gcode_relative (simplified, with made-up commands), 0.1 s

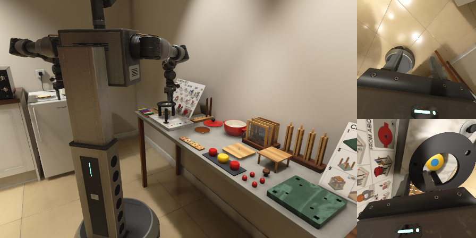R 621 -198 141, 0 0 -100, -97 24 0, 33. L 342 560 192, 0 0 -100, 96 -28 0, 68. Base. Camera -1002 -681 587, 91 23 -33, 25 -97 0

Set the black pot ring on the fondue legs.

T1 G91 G1 X-1.1 Y0.3 Z-1.6 A0.0 B0.1 C0.2 S0.0
